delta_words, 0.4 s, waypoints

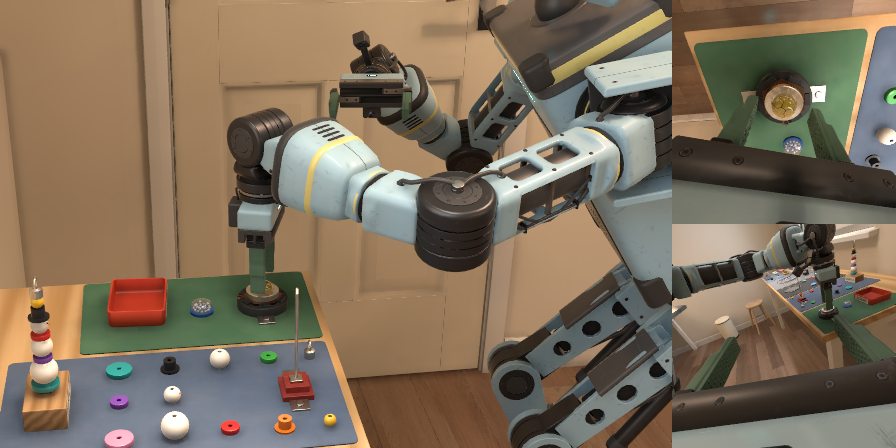R 71 574 1702, -8 7 -99, -100 6 8, 110. L -87 706 1358, 1 100 -1, -12 -1 -99, 59. Camera 758, 1 42 91, 100 -3 0

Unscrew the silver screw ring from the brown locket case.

R right 0 L down 19 cw 1
